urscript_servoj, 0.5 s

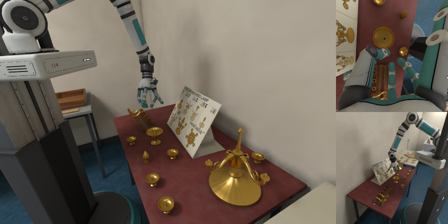R joints -49 52 108 -23 38 -97, 378 272 226, 1 -36 -93, -97 22 -9, 26, tips 0 -21 146, 113 -37 129, 13 17 147, -12 16 146, -113 -37 129. Torso joints 898. Base. Camera 629 -553 544, -15 91 -40, 99 14 -7
servoj([-0.8512, 0.9154, 1.8773, -0.4009, 0.6649, -1.6966])
rq_move(213)
set_thumb([0.000, -0.021, 0.146])
set_index([0.113, -0.037, 0.129])
set_middle([0.013, 0.017, 0.147])
set_ring([-0.012, 0.016, 0.146])
set_little([-0.113, -0.037, 0.129])
set_torso([0.898])
set_base([0.000, 0.000, 0.0000])

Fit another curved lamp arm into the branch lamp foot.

servoj([-1.1747, 0.9498, 1.9395, -0.8333, 0.5118, -1.8420])
rq_move(212)
set_index([0.113, -0.036, 0.129])
set_ring([-0.013, 0.017, 0.146])
set_base([0.000, 0.000, -0.0001])
